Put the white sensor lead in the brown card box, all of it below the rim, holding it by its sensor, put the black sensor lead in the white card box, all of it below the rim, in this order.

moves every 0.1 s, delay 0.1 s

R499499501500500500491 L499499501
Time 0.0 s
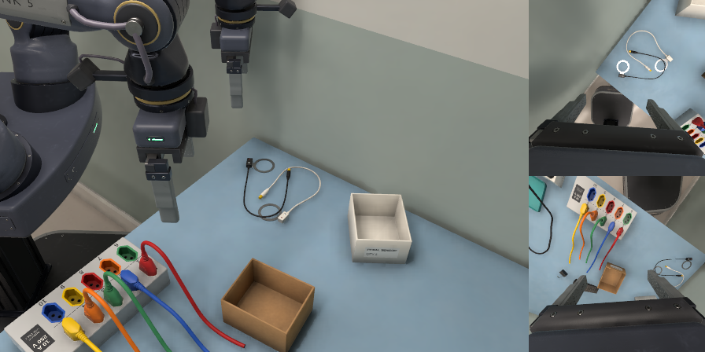C542 R472607362500600500504500600110e394536370 L487624446500600500497500400110e428544494

R502502505500497500500
R508507511500493500470
R517514521500486500500
R525521530500480500460
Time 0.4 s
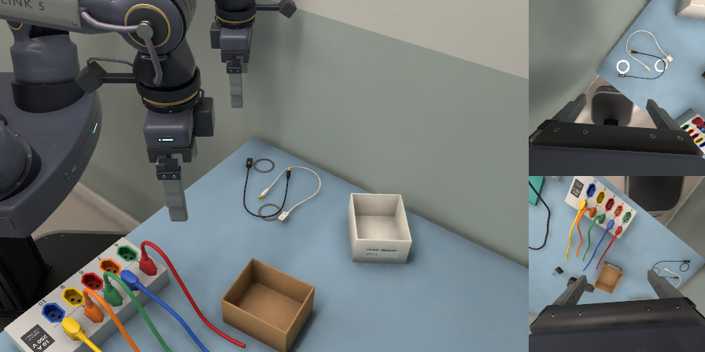C542 R474609365500600500496500600103e396536370 L487623446500600500497500400110e428544494

R530525537500476500461
R532528541500473499460
R534529542500472499468
R532530540500473499470
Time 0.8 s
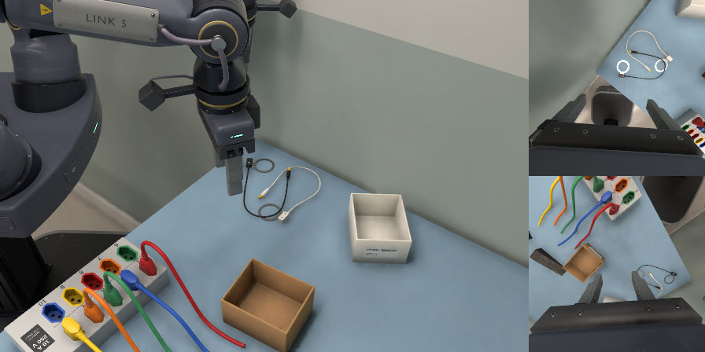C542 R489622383500600500456500590038e414544372 L487623446500600500497500400110e428544494

R532534539500474499500
R530539535500475499497
R525541530500479499500
R520543525500483500500
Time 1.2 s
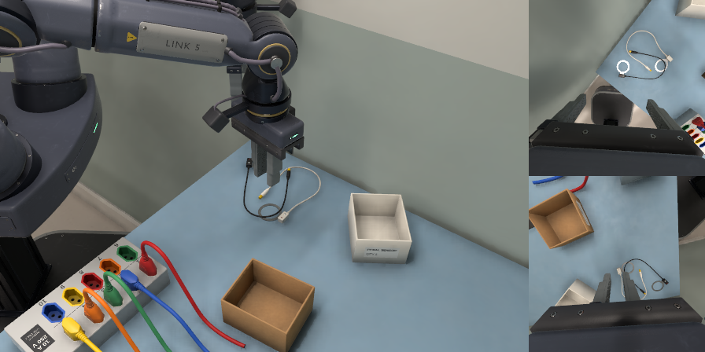C542 R502638398500600500427500568021e431555377 L487623447500600500497500400110e428544494

R515536519500487499500
R509525512500492499500
R504514507500496499500
R501506503
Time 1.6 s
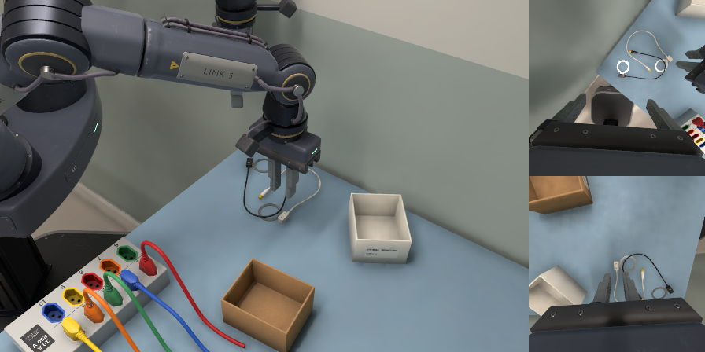C542 R507650403500600500419500558021e437562380 L487623447500600500497500400110e427544494

R500501501500499500500
hold
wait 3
R498498501
hold
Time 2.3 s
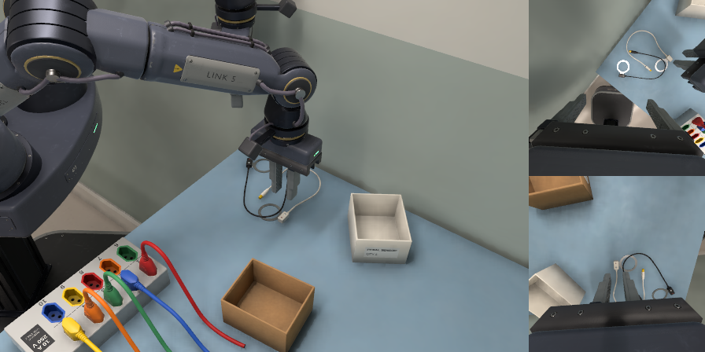C542 R507651404500600500418500557021e438563380 L487623447500600500497500400110e428544494

hold
hold
R499507499
R499517499500501499500
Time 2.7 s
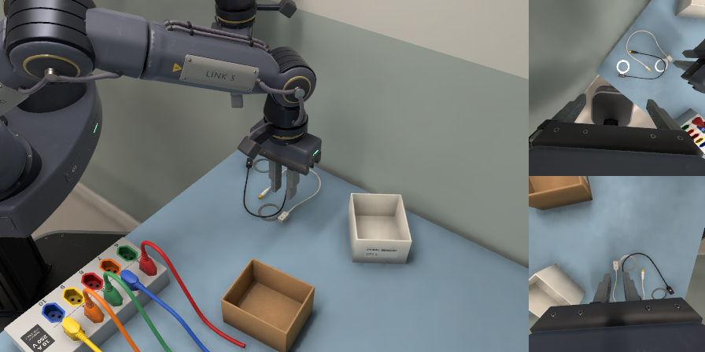C542 R507652404500600500418500557021e438563380 L487623447500600500497500400110e428544494

R498526498
R498530498499501500500
R499525499499501500500
R500516501
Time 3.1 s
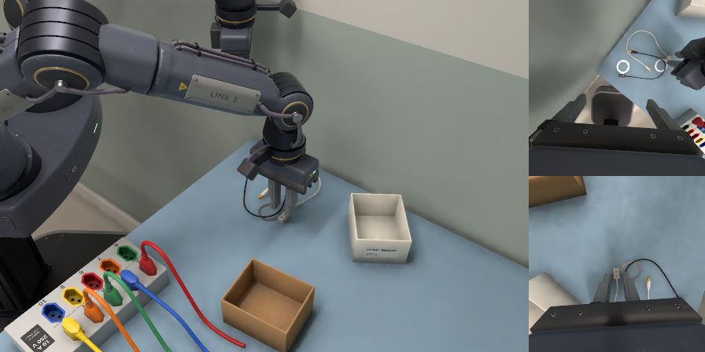C542 R507662403500600500419500558021e440566380 L487623446500600500497500400110e428544494

R499508500
R499504500
hold
hold
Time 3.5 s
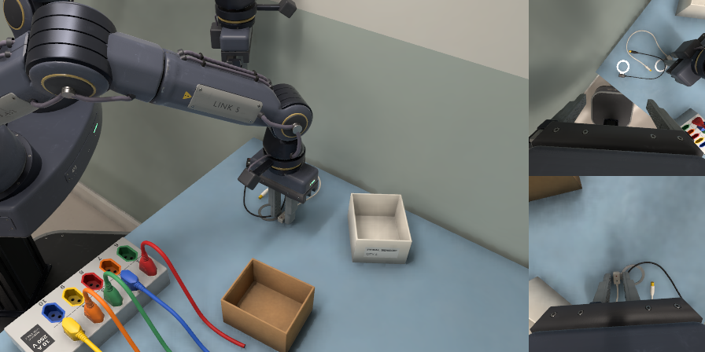C542 R507666403500600500419500558021e442569380 L487623447500600500497500400110e428544494

R499499500500500500494
hold
R499500501
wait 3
R499499500500500500485
